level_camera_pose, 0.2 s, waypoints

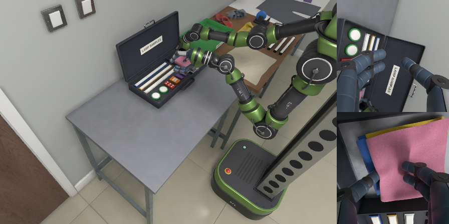R 146 919 1237, -1 100 1, 78 1 -63, 33, tips 0 -27 146, 12 23 147, -12 24 147. L 68 659 833, -78 58 26, -55 -82 18, 24, tips 0 22 145, 12 -20 147, -12 -20 147. Base. Camera 1761, 4 77 63, 100 -5 0
R537730559499600501578501437033t500500500i500500500m500500500 L517665458422558526445418518024t500500500i500500500m500500500 B500500500

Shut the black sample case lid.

R536730560497600502578504437040t500498500i500505500m500504500 L517665458423558526445418518025m500499500
